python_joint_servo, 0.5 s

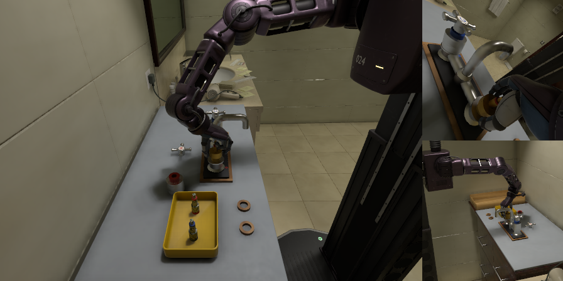R joints 89 4 -143 60 -43 81 16, 457 -93 910, 0 1 -100, -94 -34 0, 46, tips 12 10 104, 20 69 105, 5 69 106, -9 35 55, -18 33 50. Torso joints 775. Base. Camera 504 477 1321, -5 -84 -54, -100 8 -3
arm.servo_j([1.559, 0.066, -2.501, 1.040, -0.747, 1.407, 0.276])
arm.gripper.move(0.046)
arm.move_thumb(0.012, 0.010, 0.104)
arm.move_index(0.020, 0.069, 0.105)
arm.move_middle(0.005, 0.069, 0.106)
arm.move_ring(-0.009, 0.035, 0.055)
arm.move_little(-0.018, 0.033, 0.050)
torso.move(0.775)
base.move(0.000, 0.000, 0.000)

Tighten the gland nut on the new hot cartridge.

arm.servo_j([1.666, -0.006, -2.532, 1.463, -1.378, 1.283, -0.114])
arm.move_middle(0.005, 0.070, 0.105)
arm.move_ring(-0.009, 0.034, 0.056)
arm.move_little(-0.017, 0.032, 0.050)
torso.move(0.776)
